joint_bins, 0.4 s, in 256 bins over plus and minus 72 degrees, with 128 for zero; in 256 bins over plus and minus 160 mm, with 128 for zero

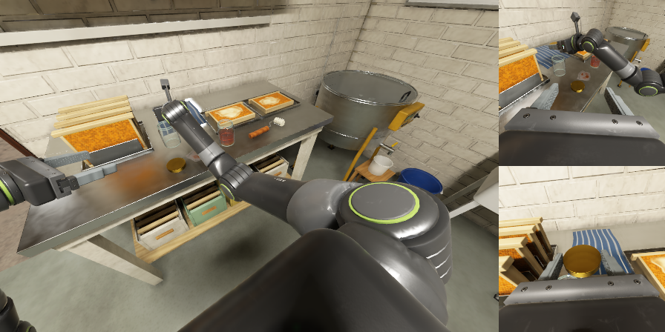R joints 58 -1 64 -15 -51 -161, 846 -114 145, 95 -1 -33, -1 -100 0, 72. L joints 38 25 122 67 -84 172, 548 108 203, 49 -79 -37, -85 -53 0, 90. Torso joints 647. Camera 124 -43 479, 58 -38 -73, -54 -84 0

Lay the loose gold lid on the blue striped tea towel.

143 139 99 136 142 130 159 128 128 128 128 128 128 208 128
